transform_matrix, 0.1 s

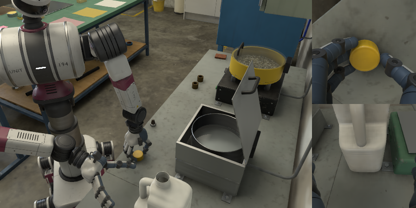R 577 208 157, 57 71 -41, 78 -62 0, 126, tips 0 -85 140, 23 83 141, 0 83 141, -23 83 141. L 338 312 24, -1 0 -100, -13 99 0, 45, tips 0 33 145, 23 -18 147, 0 -30 146, -23 -19 147. Camera 1118 168 892, -77 23 -60, 29 96 -1
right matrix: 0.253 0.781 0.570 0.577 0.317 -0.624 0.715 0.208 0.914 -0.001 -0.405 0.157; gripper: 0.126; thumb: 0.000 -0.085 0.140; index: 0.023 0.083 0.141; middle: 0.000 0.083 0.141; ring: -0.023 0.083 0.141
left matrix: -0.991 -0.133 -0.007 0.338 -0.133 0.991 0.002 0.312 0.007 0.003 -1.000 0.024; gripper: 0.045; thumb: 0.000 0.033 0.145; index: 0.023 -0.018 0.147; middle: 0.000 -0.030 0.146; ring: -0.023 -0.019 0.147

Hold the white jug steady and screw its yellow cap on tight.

right index: 0.023 0.083 0.142; middle: 0.000 0.083 0.142; ring: -0.023 0.083 0.142
left matrix: -0.991 -0.133 -0.008 0.338 -0.133 0.991 0.002 0.312 0.007 0.003 -1.000 0.024; gripper: 0.029; thumb: 0.000 0.023 0.143; index: 0.023 -0.013 0.145; middle: 0.000 -0.026 0.146; ring: -0.023 -0.014 0.145
